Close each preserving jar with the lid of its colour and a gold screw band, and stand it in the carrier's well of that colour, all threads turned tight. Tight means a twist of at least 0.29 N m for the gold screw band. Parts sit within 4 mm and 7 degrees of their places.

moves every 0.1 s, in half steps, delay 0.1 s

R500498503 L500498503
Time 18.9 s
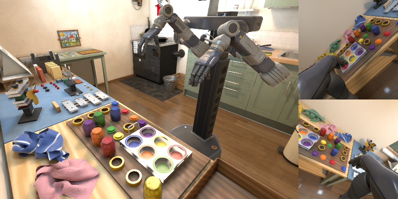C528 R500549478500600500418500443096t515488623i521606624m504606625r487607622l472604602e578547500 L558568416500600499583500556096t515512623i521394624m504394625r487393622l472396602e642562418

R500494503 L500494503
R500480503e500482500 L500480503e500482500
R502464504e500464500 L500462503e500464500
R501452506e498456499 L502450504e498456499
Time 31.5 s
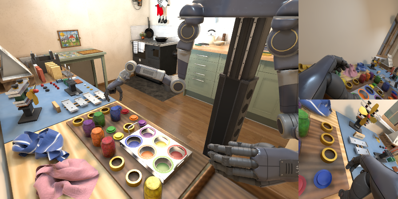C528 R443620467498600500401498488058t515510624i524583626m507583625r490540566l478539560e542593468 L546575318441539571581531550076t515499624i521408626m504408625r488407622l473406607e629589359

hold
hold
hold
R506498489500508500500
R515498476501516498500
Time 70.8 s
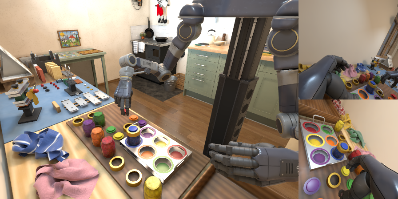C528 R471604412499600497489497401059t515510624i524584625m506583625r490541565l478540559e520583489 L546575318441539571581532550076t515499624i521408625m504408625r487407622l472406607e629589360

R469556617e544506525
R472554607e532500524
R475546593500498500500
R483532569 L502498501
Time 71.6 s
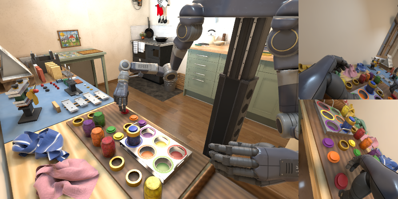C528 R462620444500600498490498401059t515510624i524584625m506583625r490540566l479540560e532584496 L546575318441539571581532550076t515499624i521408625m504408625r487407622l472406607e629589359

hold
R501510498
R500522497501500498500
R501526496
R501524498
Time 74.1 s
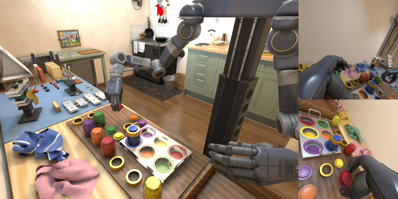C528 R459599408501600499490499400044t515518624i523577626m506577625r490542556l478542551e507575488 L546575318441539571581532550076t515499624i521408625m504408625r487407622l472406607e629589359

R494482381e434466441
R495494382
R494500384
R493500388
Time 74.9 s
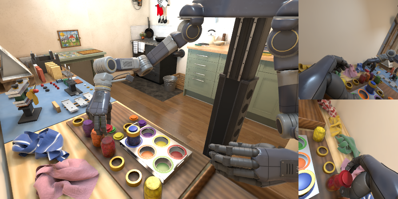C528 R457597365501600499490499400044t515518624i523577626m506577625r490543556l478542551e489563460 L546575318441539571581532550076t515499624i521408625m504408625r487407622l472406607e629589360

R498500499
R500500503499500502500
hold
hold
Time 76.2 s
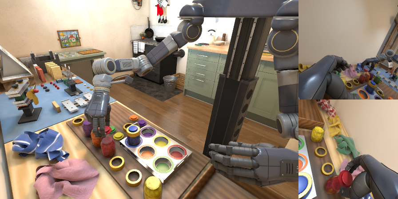C528 R456597364500600498490498400044t515518624i523577626m506577625r490543556l478542551e490564459 L546575318441539571581532550076t515499624i521408625m504408625r487407622l472406607e629589360

R504536508e508510509
R501530506
R502522504
R503516503
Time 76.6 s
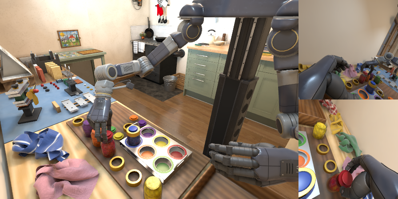C528 R457605365500600499490499401044t515518624i523577626m506577625r490543556l478542551e491566460 L546575318441539571581532550076t515499624i521408625m504408625r487407622l472406607e629589360

R502510501
R502506501
hold
R500500503t500509498i500495499m500494498
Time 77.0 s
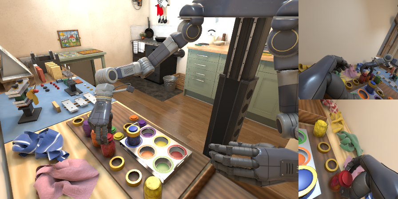C528 R457607365500600499490499400044t515518624i523577626m506577625r490543556l478542551e492566460 L546575318441539571581532550076t515499624i521408625m504408625r487407622l472406607e629589360

hold
hold
Rt500507499i500496499m500496499
R502496501t500503500i500499500m500499500
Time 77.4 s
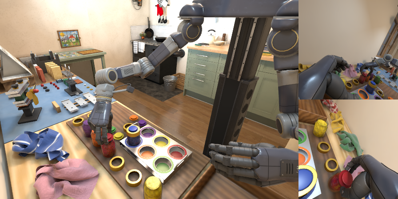C528 R457607365500600499490499400044t515517624i524576625m506576625r490543556l478542551e492566460 L546575318441539571581532550076t515499624i521408625m504408625r487407622l472406607e629589360

Rt500499500i500501500m500501500
R502494501t500498500i500503500m500502500
R502488501t500497500i500504500m500504500
R503478500497500500500t501500500i500501500m500501500
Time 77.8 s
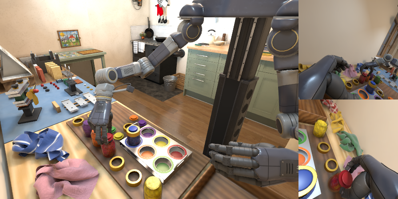C528 R457606365500600499490499401049t515515624i524579625m506579625r490543556l478542551e491566460 L546575318441539571581532550076t515499624i521408625m504408625r487407622l472406607e629589360

R513466487t500494500i500505500m500506500r500499502l500499502
R524460471500498500500t500491500i500508500m500508500r500498506l500499503
R536478452m500508500r500499504l501497504
R545508441500498500500r500497504l501499505
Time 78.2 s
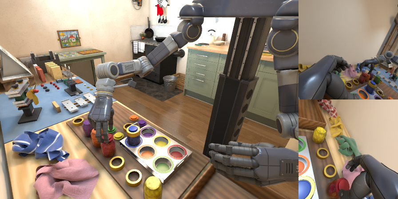C528 R460600360500600498491498400061t515509624i524585625m506585625r490541559l478541553e490564458 L546575318441539571581532550076t515499624i521408625m504408625r487407622l472406607e629589360

R538542451r500498504l500500503
R525566469500498500500l500500503e515512476
R514570486e513514487
R505562497r500500502l500500502
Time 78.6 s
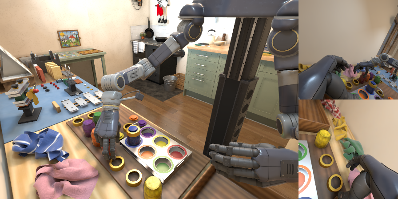C528 R467610350500600498492498400067t515506624i524588625m506588625r490539564l478540558e492565450 L546575318441539571581532550076t515499624i521408625m504408625r487407622l472406607e629589360

R500544503
R500526503r500501501l501500501
R500510503r500501501
hold
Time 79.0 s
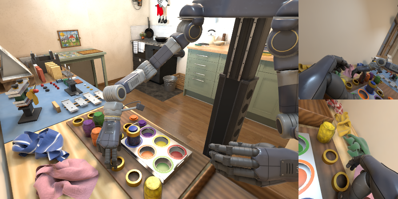C528 R468619350500600498492498400067t515506624i524588625m506588625r490540565l479539559e495568449 L546575318441539571581532550076t515499624i521408625m504408625r487407622l472406607e629589359

hold
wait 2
R502510501
R500522503
R502528504
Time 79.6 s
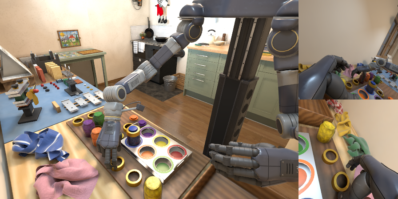C528 R467620350500600498492498400067t515506624i524588625m506588625r490540566l479539559e495569449 L546575318441539571581532550076t515499624i521408625m504408625r487407622l472406607e629589359

R502526504
R502518501500500503500
R502510501t500506500i500495500m500496500
R502504501500500500500t500513500i500487500m500488500
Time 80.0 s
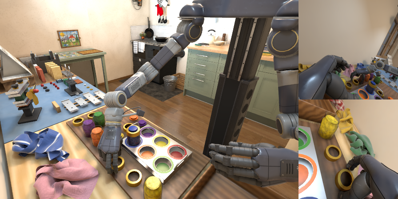C528 R467626350499600498492498400067t515506624i524588625m506588625r490540566l479539559e497570449 L546575318441539571581532550076t515499624i521408625m504408625r487407622l472406607e629589359

R500502503t500513500m500488500
Rt500511500i500488500m500488500
Rt501506500i499498500m500499500
Rt502520497i498493499m500494498r500500498l500500498
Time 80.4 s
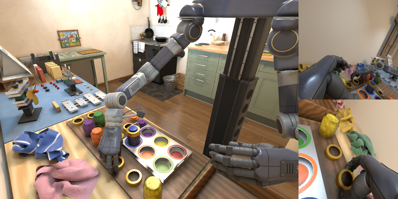C528 R467626350499600498492498400052t515511625i525578626m506578626r490540566l479539559e497570449 L546575318441539571581532550076t515499624i521408625m504408625r487407622l472406607e629589359

Rt503534492i498487497m499489496r500500497
R502500501t503536491i498483497m499485496l500500497
Rt503536490i498480496m500482495r500500497
Rt502535491r500500497l501501498
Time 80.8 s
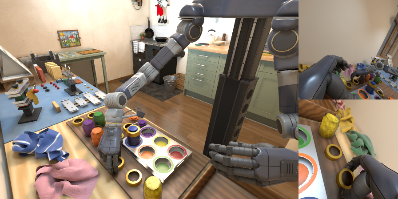C528 R467627350499600498492498400050t515515624i524579625m506580625r490540563l479539557e497570449 L546575318441539571581532550076t515499624i521408625m504408625r487407622l472406607e629589359

R500498503l501501498
R500490503r500500497l501501498
R500478503
R502458501r500501497l500500498
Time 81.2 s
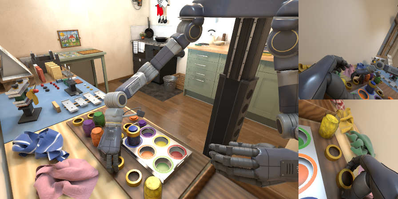C528 R467625350500600498492498400050t514515624i524579625m506580625r490540560l479541554e496570449 L546575318441539571581532550076t515499624i521408625m504408625r487407622l472406607e629589359

R502440501
R502426501l500500498e479476506
R502420504
R498422506500496500500t504535490r499501499l500501498
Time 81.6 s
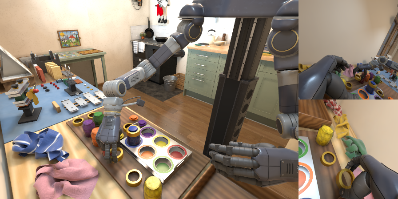C528 R468609350499600498492498400050t514515624i524579625m506580625r491541557l479541552e492566450 L546575318441539571581532550076t515499624i521408625m504408625r487407622l472406607e629589359

R494430511500492500500
R488448518501486498500
R480468528506478499500r500501499
R474484535510472500500
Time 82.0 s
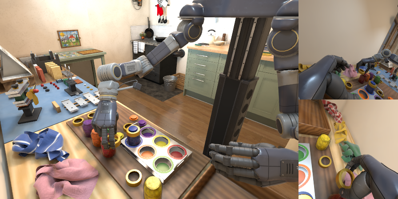C528 R465598354499600500503500400050t515515624i524579625m506580625r490542557l478542551e489561451 L546575318441539571581532550076t515499624i521408625m504408625r487407622l472406607e629589360

R472494537513470500500
R473498532516472503500
R477498528516476503500
R486498520513482503500
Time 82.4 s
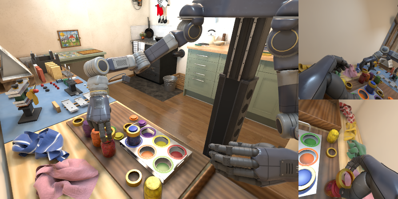C528 R458597361497599511524511404050t515515624i524579625m506580625r490542556l478542551e485554448 L546575318441539571581532550076t515499624i521408625m504408625r487407622l472406607e629589360

R491498514509490502500
R496500507504496501500
hold
R503498503
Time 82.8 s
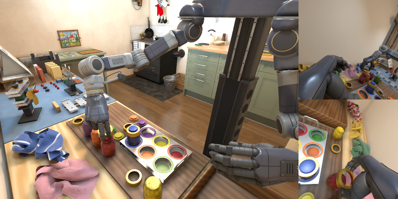C528 R457597363496599515529515405050t515515624i524579625m506580625r490542556l478542551e485552446 L546575318441539571581532550076t515499624i521408625m504408625r487407622l472406607e629589360

hold
hold
R500510503
R500522503
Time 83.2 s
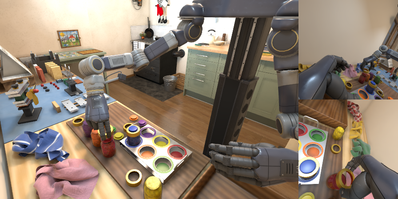C528 R457597363495599515529515405050t515515624i524579625m506580625r490542556l478542551e485552447 L546575318441539571581532550076t515499624i521408625m504408625r487407622l472406607e629589360

R500526503e503504500
R500524503
R500520503
R503516503
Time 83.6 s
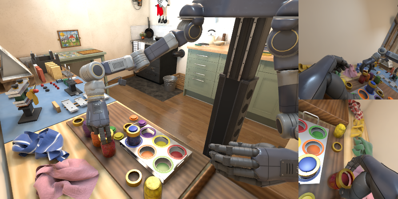C528 R457603363496599515529515405050t515515624i524579625m506580625r490542556l478542551e485553447 L546575318441539571581532550076t515499624i521408625m504408625r487407622l472406607e629589360

R499508507499500502500
R498502512497500500500
R498502512490500497500
R498502509483500496500
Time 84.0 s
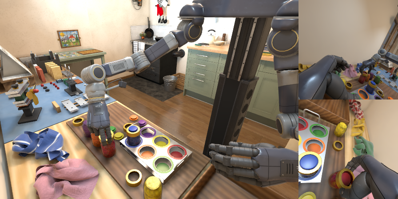C528 R457605364496599511529512405050t515515624i524579625m506580625r490542556l478542551e486556449 L546575318441539571581532550076t515499624i521408625m504408625r487407622l472406607e629589360

R498504509479500494500
R499504507479500494500
R502506504
R503508500496500499500
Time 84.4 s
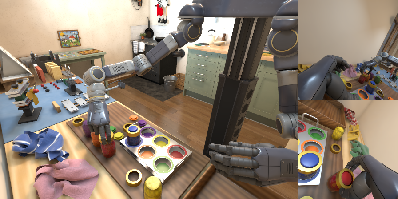C528 R456607365500600498529498404050t515515624i524579625m506579625r490542556l478542551e488561453 L546575318441539571581532550076t515499624i521408625m504408625r487407622l472406607e629589360

hold
hold
hold
R502504501501504498500
R502506501503514500500
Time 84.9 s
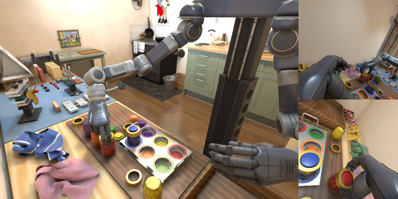C528 R456607365500600498529498404050t515514624i524579625m506579625r490542556l478542551e489561453 L546575318441539571581532550076t515499624i521408625m504408625r487407622l472406607e629589360

R502506501503546500500
R503508503502578501500
R503508503500592500500
R503506503500594500500
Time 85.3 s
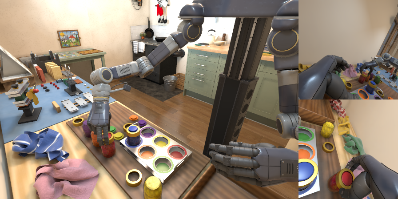C528 R457607365499600499487499401050t515514624i524579625m506579625r490542556l478542551e493568460 L546575318441539571581532550076t515499624i521408625m504408625r487407622l472406607e629589359

R502508501500594500500
R502508501500596500500
R503508503502596501500
R502508501502596501500
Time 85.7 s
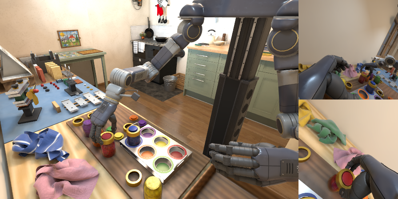C528 R457607364499600499432499427050t515514624i524579625m506579625r490542556l478542551e498573458 L546575318441539571581532550076t515499624i521408625m504408625r487407622l472406607e629589359

R502508501502596501500
R502508501502596501500
R500508503500596500500
R500506503500596500500
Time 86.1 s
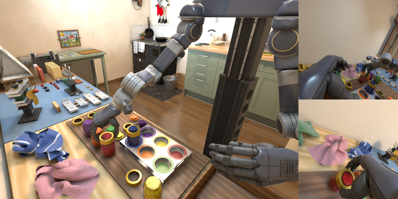C528 R457607364499600500400499499050t514514624i524578625m506579625r490542556l478542551e502571438 L546575318441539571581532550076t515499624i521408625m504408625r487407622l472406607e629589359

R500506503502596501500
R503506503502590501500
R503506503502556501500
hold
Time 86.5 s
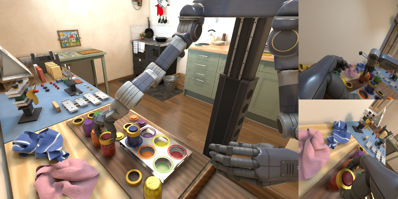C528 R457607364498600501420498560050t514514624i524578625m506579625r490542556l478542551e505561421 L546575318441539571581532550076t515499624i521408625m504408625r487407622l472406607e629589359

R502506504500504500500
hold
R502504504
R503492503
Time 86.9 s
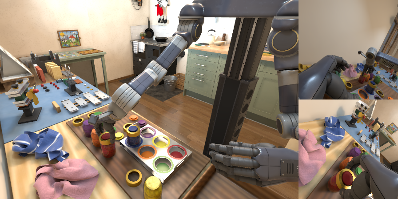C528 R457607364498600501422498563050t514514624i524578625m506579625r490542556l478542551e505561421 L546575318441539571581532550076t515499624i521408625m504408625r487407622l472406607e629589359

R506476502500496500500
R516448500500480500500
R531424497500464500500e483506527
R549408494500442500500e480510538
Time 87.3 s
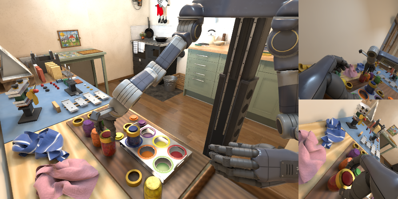C528 R459600364499600501416498555050t515514624i524578625m506579625r490542556l478542551e503563424 L546575318441539571581532550076t515499624i521408625m504408625r487407622l472406607e629589360

R563406492500424500500e480512540
R570408490500416500500e480506538
R573414487500412500500e480500530
R574428486500410500500e484500529
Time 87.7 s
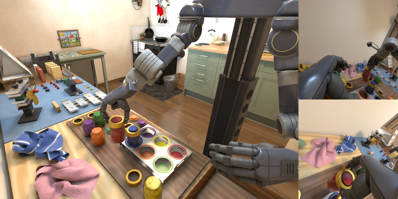C528 R473581361498600501400498500050t515514624i524578625m506579625r490542556l478542551e499564433 L546575318441539571581532550076t515499624i521408625m504408625r487407622l472406607e629589360

R573448487500410500500e487502528
R573472487500410497500e490508531
R574488488500410497500e495512532
R574496488498410499500e499512530
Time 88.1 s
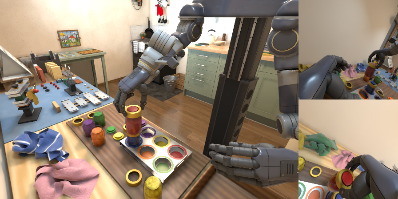C528 R487572358498600500418498443050t515514624i524578625m506579625r490542556l478542551e497565437 L546575318441539571581532550076t515499624i521408625m504408625r487407622l472406607e629589360

R573498487498410499500e498510524
R572496491494410501500e498510522
R568496496492410501500e499510523
R554498503489410504500e498508524
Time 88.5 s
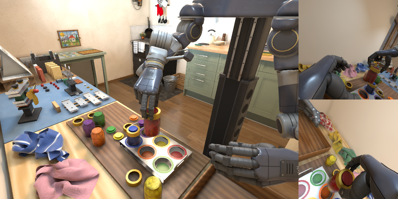C528 R503572356498600498473497404050t515514624i524578625m506579625r490542556l478542551e496568443 L546575318441539571581532550076t515499624i521408625m504408625r487407622l472406607e629589359

R536498509485412506500
R521498515484412510500
R510500519481412513500 L499498504
R504500521480412518500 L493502512
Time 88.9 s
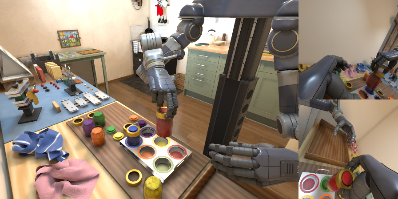C528 R512572357497599485549488413050t515514624i524578625m506579625r490542556l478542551e495569449 L546575318441539571581532550076t515499624i521408625m504408625r487407622l472406607e629589359

R502502523479412522500 L483506524
R502502523481412526500 L466512545
R504504521484414529500 L452518562
R502502520486416533500e476460475 L442522574
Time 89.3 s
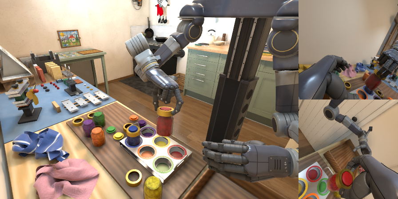C528 R513573360496595470590490457050t515514624i524578625m506579625r490542556l478542551e493566448 L542576323441539571581532550076t515499624i521408625m504408625r487407622l472406607e627591364

R503502518489416535500e476454470 L434524580
R504502514495416537500e479448462 L433524582
R504500508497418539500e471424463 L434524583
R502498504501420540500e461394466 L436524582498500499500
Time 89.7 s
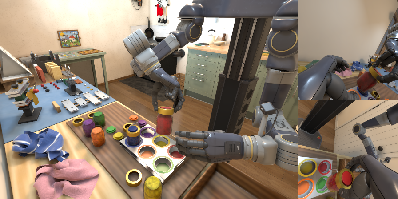C528 R513574363494591460597515520050t516514624i524578625m506579625r490542556l478542551e489557442 L528582340441538571581532550076t515499624i521408625m504408625r487407622l472406607e616594379

R502498504505420538500e469382459 L437524580t500494500i500505500m500505500r500504500l500508502
R502496501506426533500e485392459 L441522576t500487500i500513500m500512500r500512500l500516502
R502496501506434531500e496408463 L447520568t500487500i500513500m500512500r500512500l500516501e480488546
R502496501504452524500e503430474 L462514549t500488500i500512500m500512500r500512500l500512500e487490528
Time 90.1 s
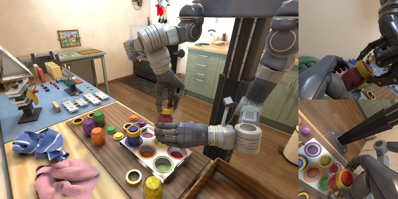C528 R513574364493591459561536570050t516514624i524578625m506579625r490542556l478542551e482533433 L513588357441539571581532550066t515493624i521413625m504413625r487412622l472414609e608592395

R503496503501470514500 L479508529t500490500i500512500m500511500r500512500l500511500
R503498503501486506500 L493504515t500491500i500512500m500511500r500512500l500512500
Lt500491500i500512500m500511500r500512500l500507500
Lt500491500i500502500m500510500r500506500l500505500
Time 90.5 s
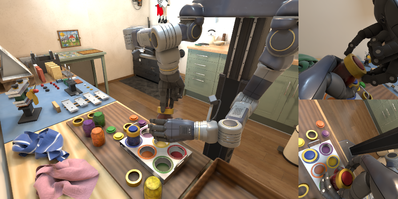C528 R513574364493591459536541584050t516514624i524579625m506579625r490542556l478542551e483524429 L507590364441539571581532550034t515479624i521430625m504430625r487429622l472432609e606591400

L502498501t500503500i500497500m500504500r500506500
Lm500504501r500504500
Lt502489497i500510498m500500499r500504500l500502500
Lt503474493i499517496m500504498
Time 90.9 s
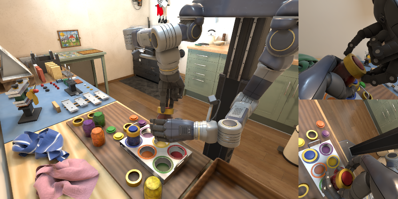C528 R513574364493591459536541584050t515514624i524579625m506579625r490542556l478542551e483524429 L507590364441539571581531550032t515480624i521429625m504437625r487437622l472435609e606591399

Lt504465488i499521494m500506496
Lt503470490i499515496m500505498r501506498
Lt502473491r501507497
Li500512497
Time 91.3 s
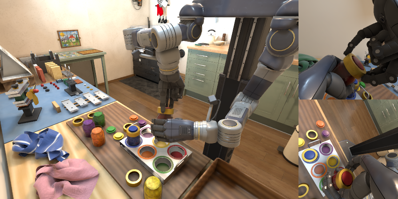C528 R513574364493591459536541584050t515514624i524578625m506579625r490542556l478542551e483524430 L507590364441539571581531550017t515471622i521437623m504442622r488439621l472437609e606591400

Lr500505499
Lr500503499
hold
R502498501500504500500
R502498501499520492500
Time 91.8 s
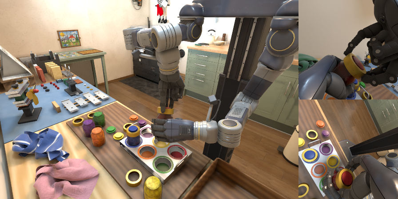C528 R513574364492591459537541583050t515514624i524578625m506579625r490542556l478542551e483524430 L507590364441539571581531550017t515472623i521437623m504443622r488439621l472437609e606591400

R502498501495540481500e490518525
R500498503494564469500
R500498503492582462500e483546559
R502498504492588460500
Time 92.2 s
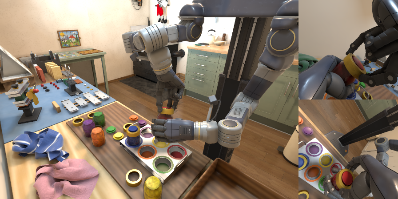C528 R513574363493591458577532555050t515514624i525578625m506579625r490542556l478542551e480531439 L507590364441539571581531550017t515472622i521437623m504443622r488439620l472437609e606591399

R502498504490590458500e491558580
R502498501491590457500
R502498501491588457500e508564584
R502498501490588458500
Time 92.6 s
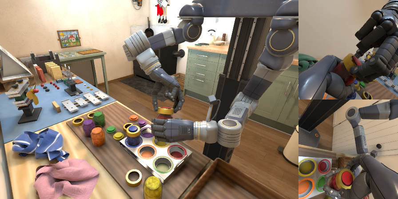C528 R513574364493590457599503490050t515514624i525578625m506579625r490542556l478542551e480545457 L507590364441539571581531550017t515472622i521437623m504443622r488439620l472437609e606591399

R502498501490590458500e526562586
R502498501491590457500
R502500501490588458500
R503500503492586460500
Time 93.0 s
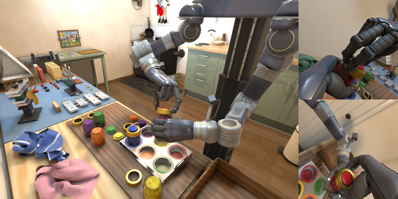C528 R513574364492590456567472431050t515514624i525578625m506579625r490542556l478542551e487558475 L507590364441539571581531550017t515472622i521437623m504443622r488439620l472437609e606591399

R504500501493582461500
R504498498492580462500
R503498500492582462500
R503498500492584460500
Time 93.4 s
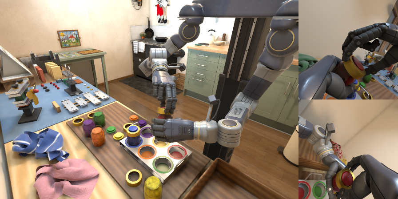C528 R513574364492589456505456410050t515514624i525578625m506579625r490542556l478542551e504576477 L507590364441539571581531550017t514472622i521438623m504443622r487439620l472437609e606591399

R503498500492586460500
R503500500493586461500
R502500501493586461500
R502500501494580464500
